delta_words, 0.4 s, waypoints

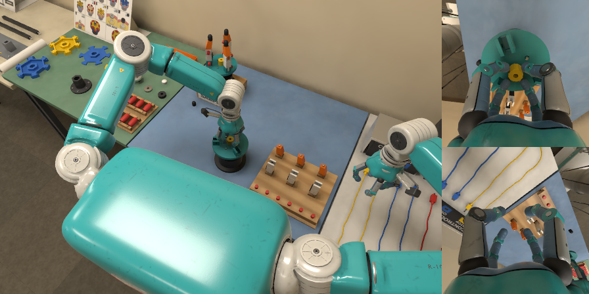R 400 708 364, -1 100 0, -91 -1 42, 46, tips 0 -30 123, 29 0 123, 0 29 123, -29 0 123. L 15 797 589, -1 100 1, -44 -2 90, 31, tips 0 22 123, 22 0 123, 0 -22 123, -22 0 123. Base. Camera 932, -2 82 57, 100 2 0

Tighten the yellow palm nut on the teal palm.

R right 0 open 1t500500500i500500500m500500500r500500500 L down 5 ccw 34 tipright 1 close 10t500496500i495500500m500504500r505500500 B500500500
